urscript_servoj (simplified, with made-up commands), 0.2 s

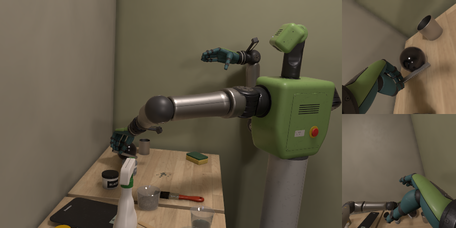R joints 53 -18 -18 119 58 -87 53, 353 155 492, -40 83 -40, 73 55 42, 96, tips 15 -12 123, 21 106 124, 4 106 125, -13 107 122, -28 104 102. L joints 98 96 -121 112 28 -40 48, 465 550 71, 15 34 -93, -98 -4 -17, 5, tips 15 -35 124, 21 -55 125, 4 -55 125, -12 -54 122, -28 -53 110. Camera -978 1068 607, 86 -46 -23, -45 -89 6
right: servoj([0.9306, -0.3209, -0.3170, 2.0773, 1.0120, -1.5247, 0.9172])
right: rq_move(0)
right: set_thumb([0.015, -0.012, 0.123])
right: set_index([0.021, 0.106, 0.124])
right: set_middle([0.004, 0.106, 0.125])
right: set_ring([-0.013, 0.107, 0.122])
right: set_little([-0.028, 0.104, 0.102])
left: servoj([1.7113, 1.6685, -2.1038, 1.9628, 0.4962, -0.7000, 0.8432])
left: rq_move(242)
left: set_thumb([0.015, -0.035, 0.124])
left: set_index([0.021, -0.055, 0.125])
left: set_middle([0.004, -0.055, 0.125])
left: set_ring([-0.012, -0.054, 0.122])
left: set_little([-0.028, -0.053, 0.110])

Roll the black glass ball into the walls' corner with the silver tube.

left: servoj([1.7064, 1.6531, -2.0950, 1.9339, 0.5303, -0.6733, 0.7961])
left: rq_move(255)
left: set_thumb([0.019, -0.072, 0.105])
left: set_index([0.020, -0.035, 0.115])
left: set_middle([0.005, -0.045, 0.120])
left: set_ring([-0.012, -0.047, 0.119])
